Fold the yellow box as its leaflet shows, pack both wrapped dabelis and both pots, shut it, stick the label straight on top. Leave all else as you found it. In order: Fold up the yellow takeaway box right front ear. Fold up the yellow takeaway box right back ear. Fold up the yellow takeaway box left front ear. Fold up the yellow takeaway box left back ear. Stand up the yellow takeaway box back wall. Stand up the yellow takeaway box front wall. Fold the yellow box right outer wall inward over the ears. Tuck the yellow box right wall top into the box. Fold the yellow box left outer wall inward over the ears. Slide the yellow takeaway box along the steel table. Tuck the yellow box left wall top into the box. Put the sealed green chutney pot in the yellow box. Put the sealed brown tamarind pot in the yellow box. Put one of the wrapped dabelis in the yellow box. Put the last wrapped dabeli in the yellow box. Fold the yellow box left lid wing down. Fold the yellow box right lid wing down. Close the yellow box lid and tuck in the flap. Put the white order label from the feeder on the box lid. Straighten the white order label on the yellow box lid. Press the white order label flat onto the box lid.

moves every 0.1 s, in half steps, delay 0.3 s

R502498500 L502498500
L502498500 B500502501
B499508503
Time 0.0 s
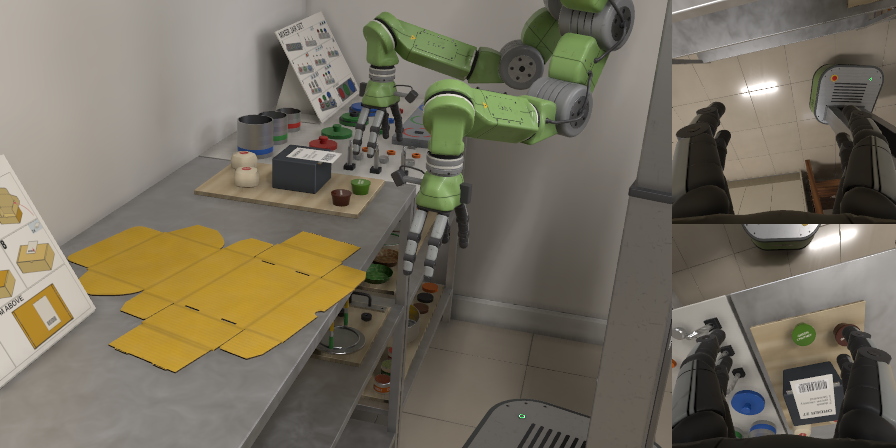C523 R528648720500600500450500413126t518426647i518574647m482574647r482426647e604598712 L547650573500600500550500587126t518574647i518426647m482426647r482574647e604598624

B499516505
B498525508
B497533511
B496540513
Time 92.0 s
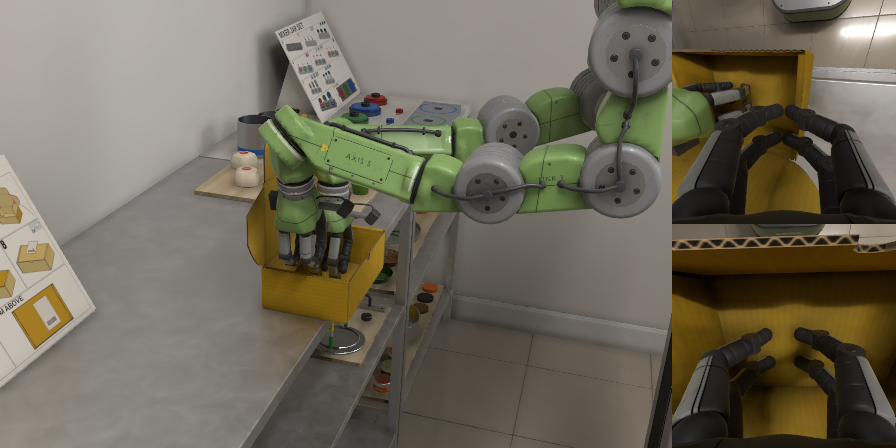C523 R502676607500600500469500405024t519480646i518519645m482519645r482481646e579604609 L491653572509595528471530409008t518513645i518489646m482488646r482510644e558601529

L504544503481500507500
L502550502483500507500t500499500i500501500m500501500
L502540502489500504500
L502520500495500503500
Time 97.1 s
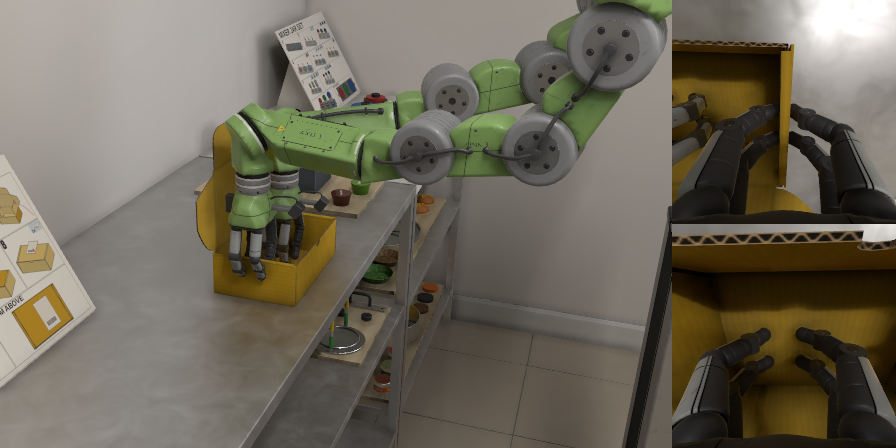C523 R477676623500600501472500404027t519478646i518521646m482521646r482480646e551593623 L467664586500600500472500404004t518510646i518491646m482490647r482510646e536595554

Ri500503502 B522479509
Rm500503502 B511490504
Ri500503502r500498502
Rt499498501 Li500525486r500478489
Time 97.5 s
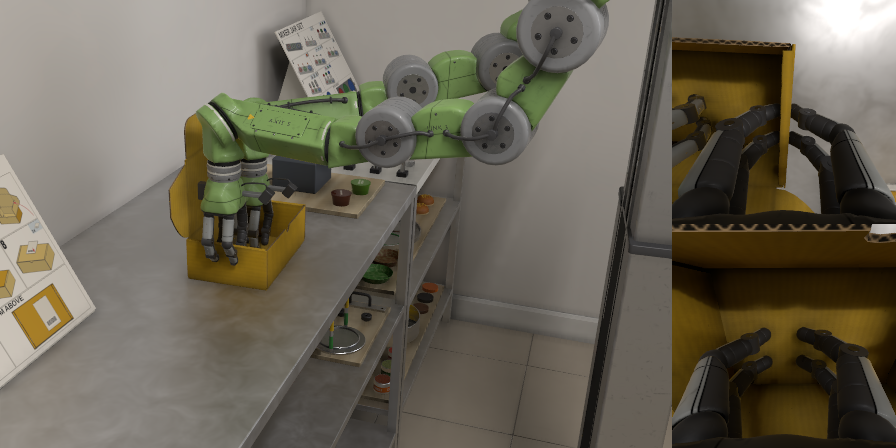C523 R461676637500600500477500403028t519478646i518522646m482522646r482478646e537593639 L453665600500600500476500403004t518510646i518491646m482490647r482510646e525596569

Rr500498501
Rt499500500i500504501
Rt500501499r500499500
hold
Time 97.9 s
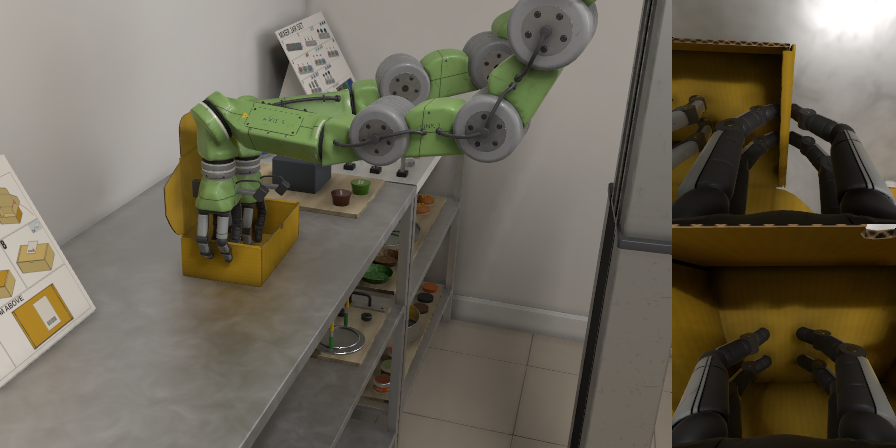C523 R459675639499600500477500403029t518476647i518522647m482523647r482476647e535593642 L452665601500600500477500403004t518510646i518491646m482490647r482510646e524596572

Rm500502500
hold
Rm500501500r500499500
hold
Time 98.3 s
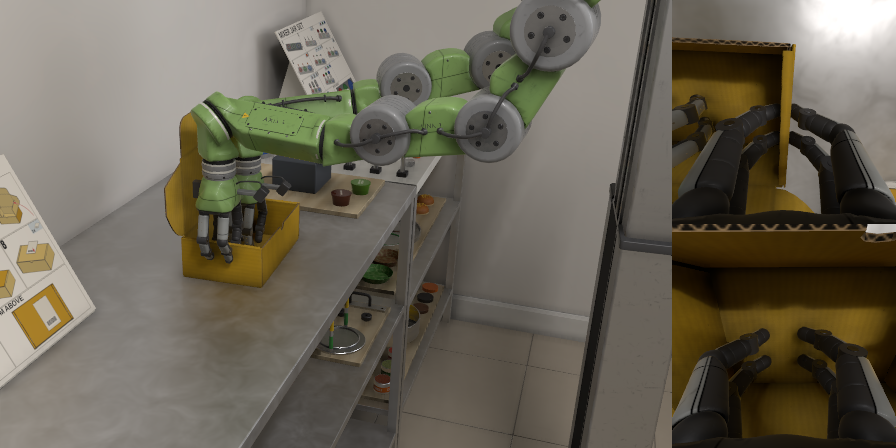C523 R459675638499600500477500403030t518477646i518523647m482524647r482476647e535593642 L452665601500600500477500403004t518511646i518491646m482491647r482510646e523596572

R502482500500500500500t500495500i500508500m500506500r500494500 L502500500500500500500t500488494i500516492m500517492r500486494
R502440500t500494500i500511500m500508500r500492500 Lt500498499i500503499m500503499r500498499
R501402504i500506500m500505500r500495500 Lt500501500i500499500m500499500r500501500
R514392515500502500500i500500499m500501500r500499500 Lt500501500i500499500m500499500r500501500
